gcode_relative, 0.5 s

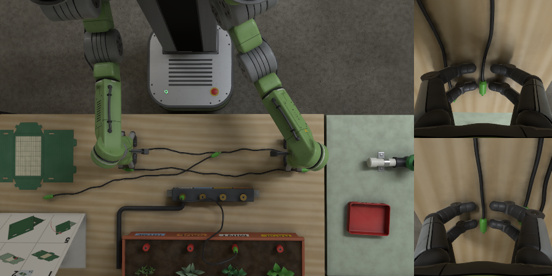R 440 -170 -2, -1 0 -100, 100 -1 -1, 21, tips 18 -18 131, 18 18 130, -18 18 131, -18 -18 131. L 447 395 -1, 0 0 -100, -100 1 0, 21, tips 18 19 130, 18 -19 130, -18 -18 130, -18 18 130. Base. Camera 420 132 1183, -2 -2 -100, 0 100 -2

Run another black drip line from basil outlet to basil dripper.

T1 G91 G1 X0.1 Y0.5 Z-1.5 A0.0 B0.0 C0.0 S6.6
T1 M100 (thumb) 0.0 4.8 0.1
T1 M100 (index) 0.0 -7.0 0.0
T1 M100 (middle) 0.0 -3.5 0.1
T1 M100 (ring) 0.0 4.0 -0.5
T2 G91 G1 X-0.3 Y-0.2 Z-1.7 A0.0 B0.0 C0.0 S8.7
T2 M100 (thumb) 0.0 -4.9 0.1
T2 M100 (index) 0.0 5.4 0.0
T2 M100 (middle) 0.0 3.6 0.1
T2 M100 (ring) 0.0 -3.6 0.1
